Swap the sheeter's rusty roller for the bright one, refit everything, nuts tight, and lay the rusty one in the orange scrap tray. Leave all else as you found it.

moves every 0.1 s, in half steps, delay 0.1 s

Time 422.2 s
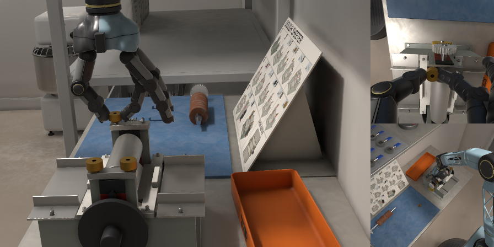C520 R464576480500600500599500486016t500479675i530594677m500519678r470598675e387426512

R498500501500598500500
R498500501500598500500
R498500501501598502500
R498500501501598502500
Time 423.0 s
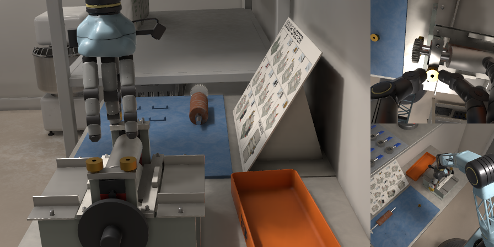C520 R464576480500600500499500400016t500479675i530594677m500519677r470594677e394427527

R500500503501598502500
R501502502501598502500
R501502502501596502500
R500500500500596500500
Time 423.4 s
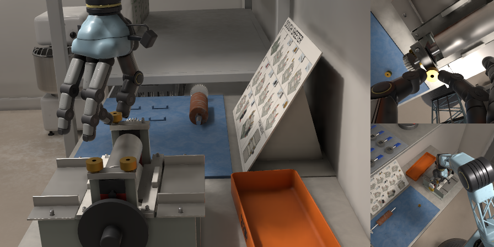C520 R464576480500600500433500426016t500479675i530594677m500519677r470594677e399428535

R500502500500598500500
R500502500500598500500
R500502500501598502500
R500502500501596502500
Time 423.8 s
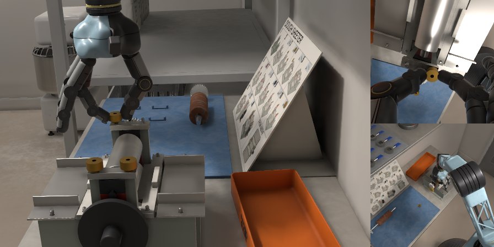C520 R464576480500600500401500488016t500479675i530594677m500519677r470594677e403431544

R500502500501596502500
R500502500500598500500
R500502500500582500500t500511496m500483493
R500502500500546500500t500502499m500497499
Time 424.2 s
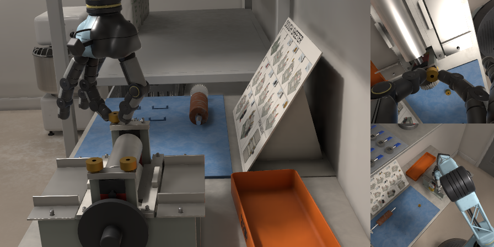C520 R464576480500600500417500556016t500479675i530594677m500519677r470594677e408436552

Rt500499500m500501500
hold
Rt500499500
Rt500499500m500501500
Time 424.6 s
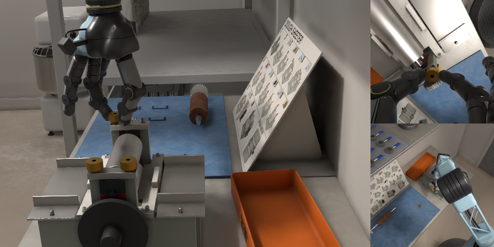C520 R464576480500600500425500566020t500477675i530594677m500521678r470594677e409437555

Rt500496500m500503500
Rt500494500i500514493m500506500r500514493
Ri500520489r500519489
Rt500497500i500520488m500503500r500519489
Ri500516489r500516489
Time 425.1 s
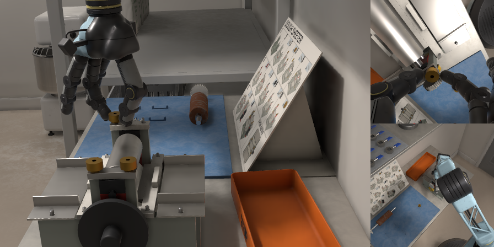C520 R464576480500600500424500565030t500472676i530605672m500525678r470604672e409437555

Ri500512490r500513490
Ri500509493r500509492
Rr500506495
Ri500503498
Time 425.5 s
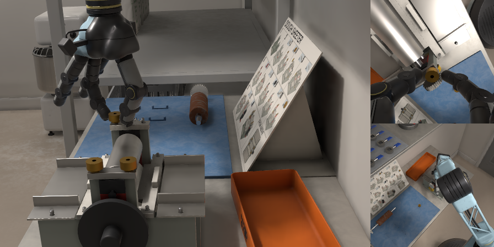C520 R464576480500600500424500565032t500471676i530622659m500526678r470621660e409437555

R500500500500486500500
R500500500500448500500
R500498500500416500500
R499498498499404498500
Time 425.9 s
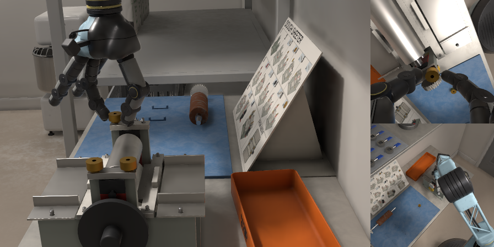C520 R464576480500600500415500552032t500471676i530624657m500526678r470625657e408436553

R500498500499402498500
R500498500500402500500
R500498500500402500500
R500500500499404498500
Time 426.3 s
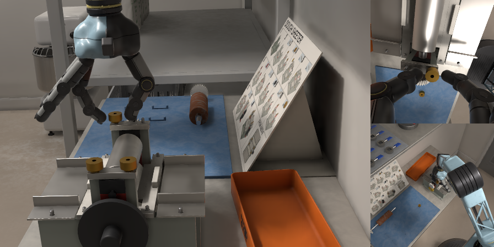C520 R464576480500600500401500483032t500471676i530624657m500526678r470625657e404432544

R500498500499404498500
R500498500499404498500
R500500500500402500500
R498498501500402500500
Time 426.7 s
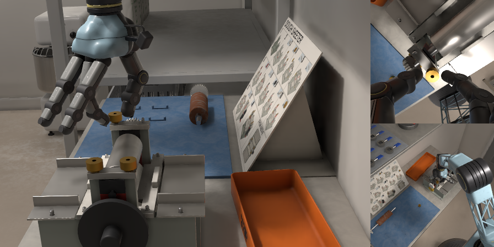C520 R464576480500600500437500422032t500471676i530624657m500526678r470625657e399429536

R499498498500404500500
R499500498500404500500
R500500500500402500500
R500498500502402499500
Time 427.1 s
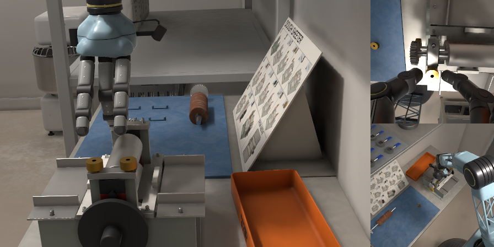C520 R464576480500600500504500400032t500471676i530624657m500526678r470625657e395427529

R498498501502404499500
R499500498499404498500
R500500500499404498500e479498461
R500498500500404500500
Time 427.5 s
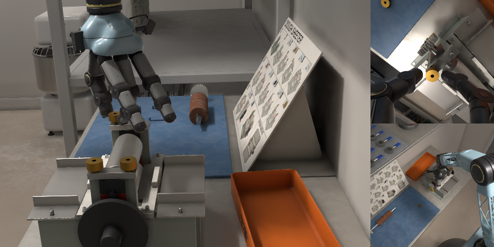C520 R464576480500600500569500427032t500471676i530624657m500526678r470625657e391426521

R499498498500402500500
R500500500500402500500
R500500500500404500500
R499500498500404500500
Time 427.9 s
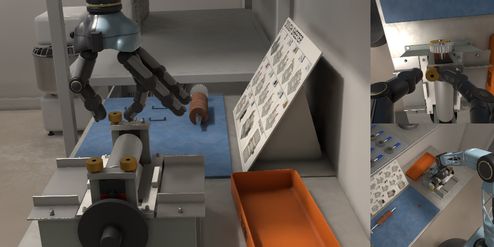C520 R464576481500600500600500491032t500471676i530624657m500526678r470625657e387426513

R500500500500402500500
R498500501500402500500
R500500500500404500500
R499500498500404500500
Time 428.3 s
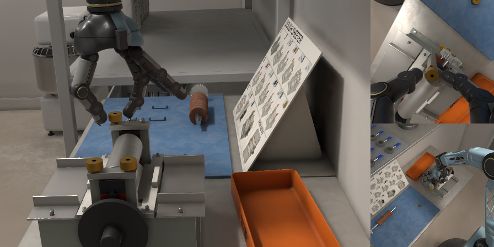C520 R464576481500600500581500559032t500471676i530624657m500526678r470625657e384427506

R499498498499404498500
R500498500499402498500
R500498500500402500500
R500500500500404500500
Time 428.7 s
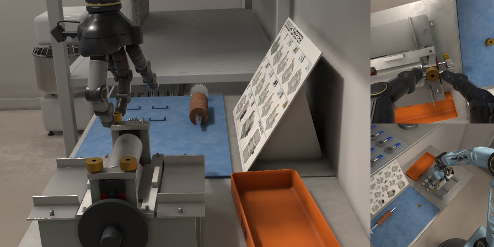C520 R464576481500600499522501598032t500471676i530624657m500526678r470625657e380428498

R500502500500404500500
R500500500500404500500
R500500500500402500500
R500500500500402500500
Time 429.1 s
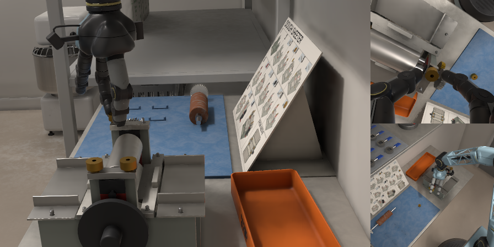C520 R464576481500600500452500588032t500471676i530624657m500526678r470625657e377430490

R500500500500404500500
R500500500500404500500e479522448
R500500500500424500500t500503500m500498500
R499500498502462499500t500504500m500496500
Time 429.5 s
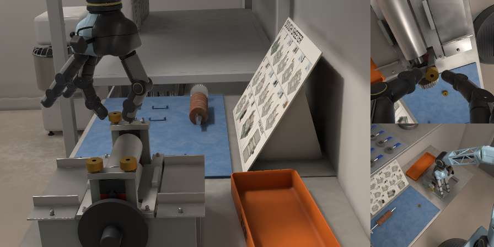C520 R464576481500600500406500534032t500471676i530624657m500526678r470625657e373434480

Rt500504500
Rt500504500m500496500
Rt500504500m500496500
Rt500499500m500496500
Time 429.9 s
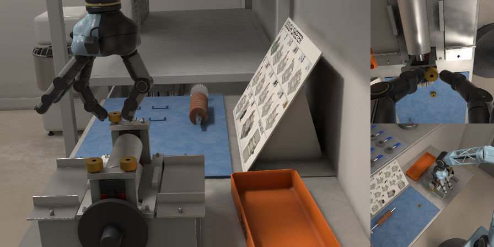C520 R464576480500600500402500518024t500475676i530624657m500523678r470625657e372436477

Rt500499500m500496500
Rt500504499m500495499
Rt500512496i500496503m500486494r500497503
Rt500518494i500493506m500477490r500492506
R500500500500522500500i500493506r500491508
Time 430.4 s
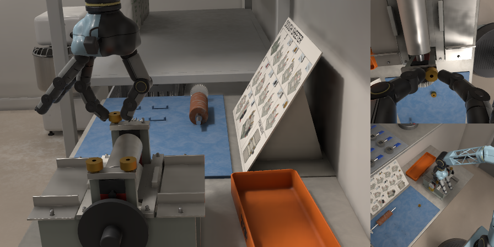C520 R464576480500600500402500518019t500476675i530622659m500519677r470623658e372436477

R501498502500560500500t500517494i500492506m500477490r500492506
R500498503500588500500t500518493i500492506m500475489r500492506
R501498502500598500500t500518493i500492506m500473488r500492506
R500498500501598502500i500492505r500492505
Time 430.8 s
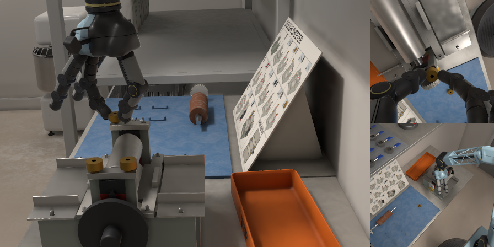C520 R464576481500600500420500560018t500478675i530613666m500519677r470613667e374433482

R501500502501598502500i500492505r500492505
R501500502500598500500
R501498502500596500500i500493504r500494503
R500500500500596500500
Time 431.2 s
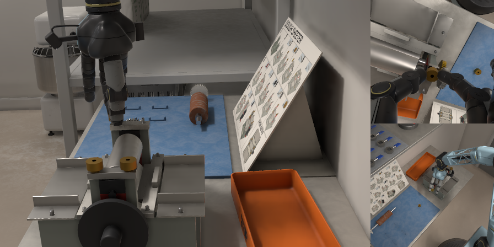C520 R464576481500600500480500598017t500478675i530605672m500519677r470604672e378429492

R502500499501598502500i500495503r500496502
R502498499501598502500i500496502r500495502
R502500499500598500500
R500500500500596500500
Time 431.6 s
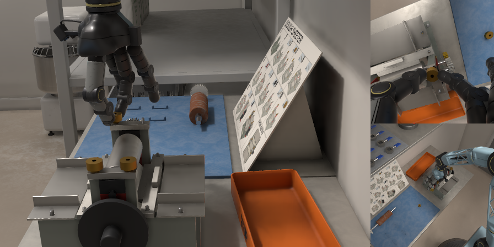C520 R464576481500600501550499587017t500478675i530599675m500519677r470598675e381427500

R500500500500596500500i500498500r500497501
R502500499501598502500
R502500499501598502500i500498501
R502500499500598500500
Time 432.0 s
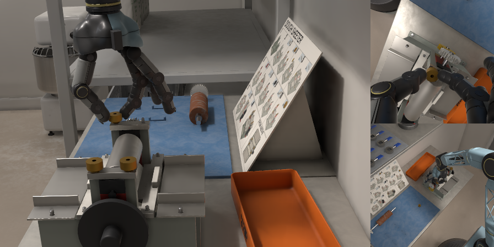C520 R464576481500600501595500532017t500478675i530596675m500519677r470595676e385426508

R500500500500598500500
R500500500501596502500
R499500498501596502500
R499500498500598500500
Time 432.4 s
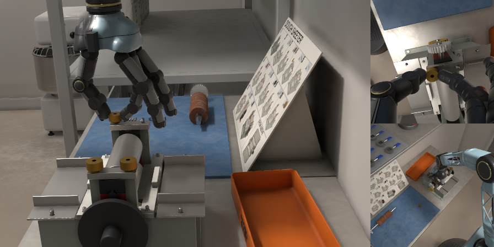C520 R464576481500600501593500462017t500478675i530596676m500519677r470595676e388426515

R499500498498598501500
R499500498501598502500
R500500500501598502500
R498500501500596500500
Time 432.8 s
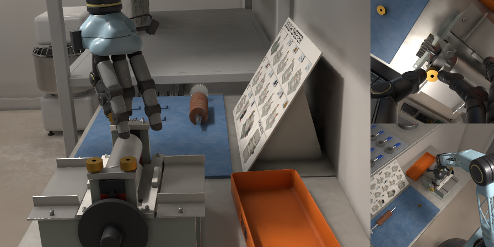C520 R464576480500600500544500410017t500478675i530595676m500519677r470595676e392426523

R498502501500596500500
R498500501501598502500
R498500501501598502500
R498502501501596502500
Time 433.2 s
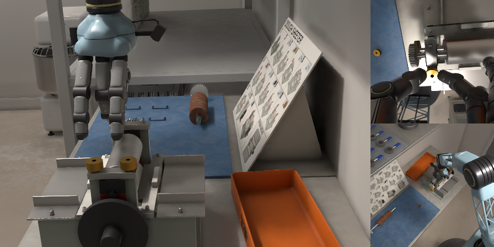C520 R464576480500600500474500403017t500478675i530595676m500519677r470595676e396427530

R498502501501596502500
R498502501501598502500
R500502503500598500500
R500502503500598500500
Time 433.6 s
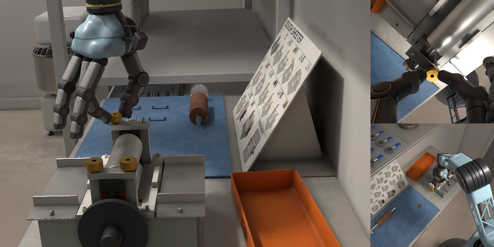C520 R464576480500600500417500444017t500478675i530595676m500519677r470595676e400429538

R500502503501598502500
R500502503501596502500
R500502503501596502500
R500502503501598502500
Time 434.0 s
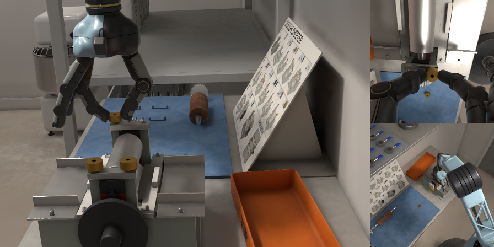C520 R464576480500600500401500513017t500478675i530595676m500519677r470595676e404432546

R500502503501596502500t500516494i500499500m500475489
R500502503500568500500t500507498m500488496
R501502502500530500500t500499500i500501500m500499500
Ri500501500m500501500
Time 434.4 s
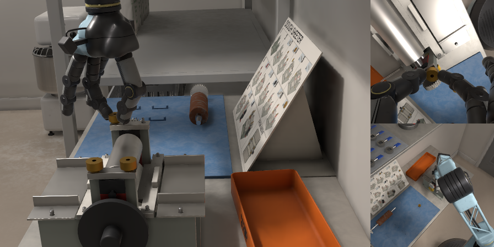C520 R463576480501600500424500565018t500478676i530594677m500519677r470595676e409436554

R501504502
Rt500499500m500500499
Rt500498500m500501500
R500500500t500496500m500504500
Rt500495500m500504500
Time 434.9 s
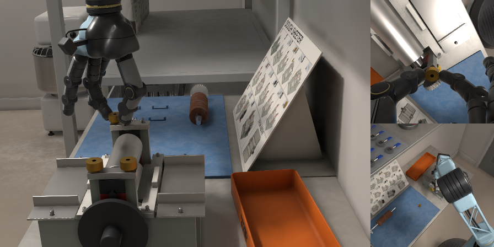C520 R464576480500600500424500565023t500475676i530596676m500522678r470595676e409437555

Rt500497500i500503498r500504498
Ri500515491m500502500r500515492
Ri500517490r500517491
Ri500516490r500521487
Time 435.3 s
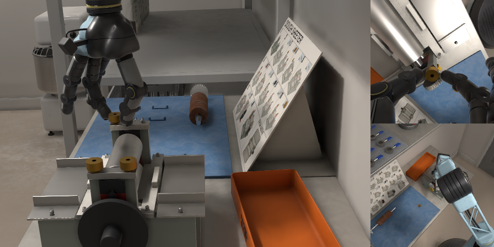C520 R464576480500600500424500565030t500472676i530603672m500525678r470602672e409437555

Ri500515489r500517488
Ri500513490r500512491
Rr500507494
R500500500500472500500
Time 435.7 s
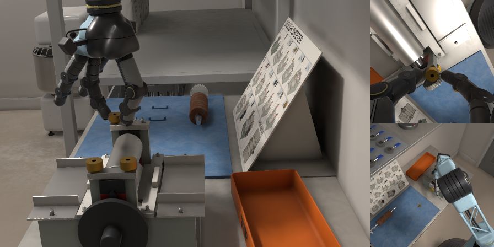C520 R464576480500600500424500565030t500472676i530621660m500526678r470622659e409437555

R500500500498432501500r500502498
R499498498500408500500i500501499
R500498500499402498500
R500498500499402498500
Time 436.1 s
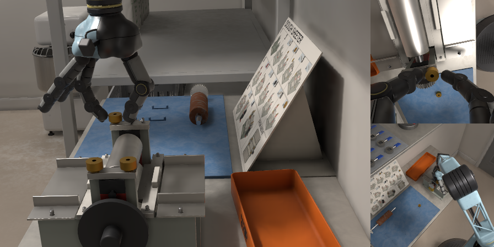C520 R464576480500600500402500521030t500472676i530624657m500526678r470624657e407434550

R498500501500404500500
R500498500500404500500
R500498500499402498500
R500498500499402498500
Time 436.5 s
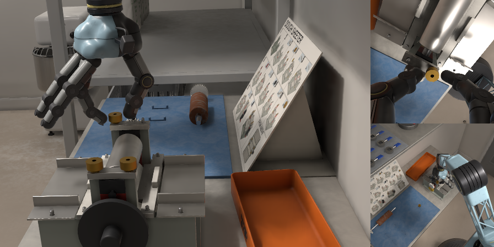C520 R464576480500600500413500451030t500472676i530624657m500526678r470624657e402431541

R498500501500404500500
R500500500500404500500
R500498500502402499500
R500498500502402499500
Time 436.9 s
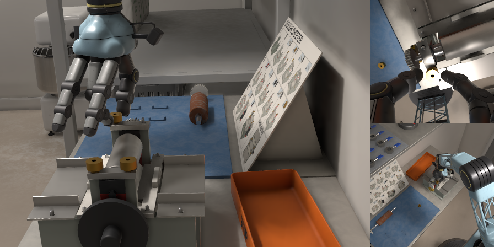C520 R464576481500600500467500406030t500472676i530625657m500526678r470624657e398428534

R499500498500404500500
R500500500499404498500
R500498500499404498500
R499498498500404500500e477496459
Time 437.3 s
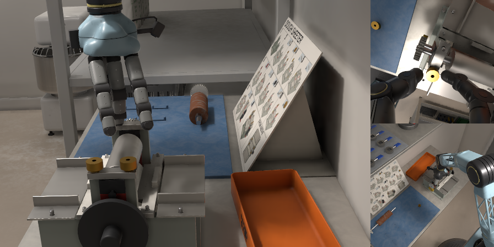C520 R464576481500600500537500407030t500472676i530625657m500526678r470624657e394426526

R499500498500402500500
R500500500500402500500
R498500501500404500500
R500500500500404500500
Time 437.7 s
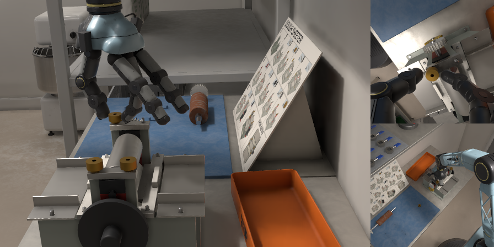C520 R464576481500600500589500455030t500472676i530625657m500526678r470624657e390426518

R499500498500404500500
R499500498500404500500
R500500500500402500500
R500500500500402500500
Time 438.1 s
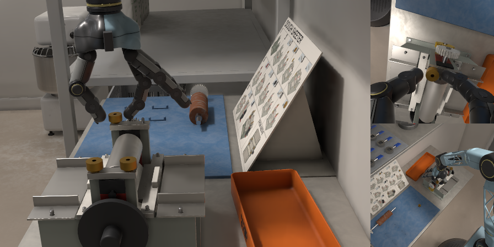C520 R464576481500600500597500525030t500472676i530625657m500526678r470624657e386426511

R500500500500404500500
R500500500500404500500
R500500500500402500500
R499500498502402499500
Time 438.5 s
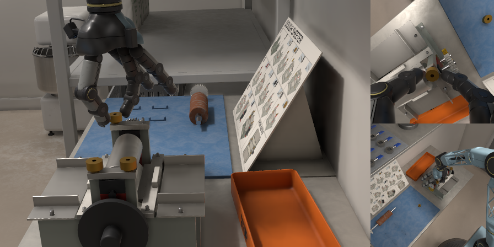C520 R464576481499600500556501583030t500472676i530625657m500526678r470624657e383427503

R499498498502404499500
R500500500499404498500
R501500502499404498500
R500500500500404500500
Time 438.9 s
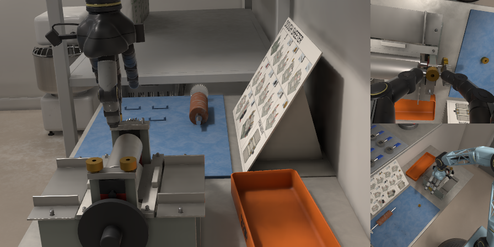C520 R464576481500600500488500599030t500472676i530625657m500526678r470624657e379429495

R499500498500402500500
R499500498500402500500
R500500500500404500500
R500500500500404500500
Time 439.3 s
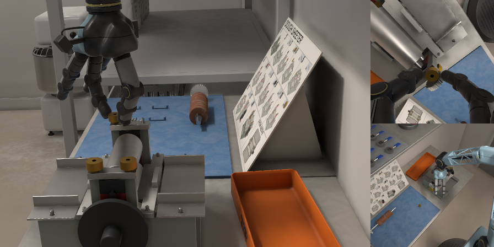C520 R464576480500600500425500567030t500472676i530625657m500526678r470624657e376432486

R500502500500408500500t500501500
R500500500499438498500t500505500m500496500
hold
Rt500505500
